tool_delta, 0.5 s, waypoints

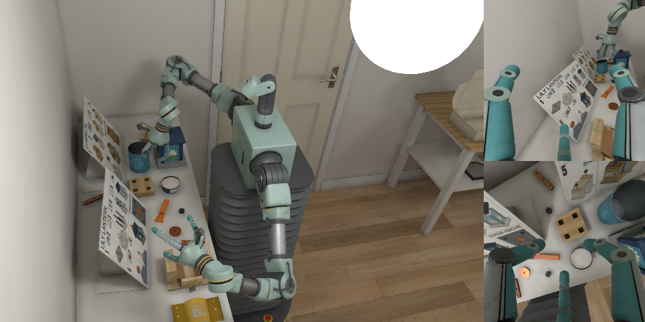R -284 1263 1474, -31 95 -6, 58 24 78, 68, tips 0 -42 146, 36 21 147, -36 21 147. L -130 1123 922, -70 7 71, 68 -22 69, 142, tips 0 82 147, 71 -41 147, -71 -41 147. Base. Camera 1491, 6 65 76, 100 -9 0

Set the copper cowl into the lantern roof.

R298417551489481503501t500500500i500500500m501500500 L500499498500500500500 B500500500
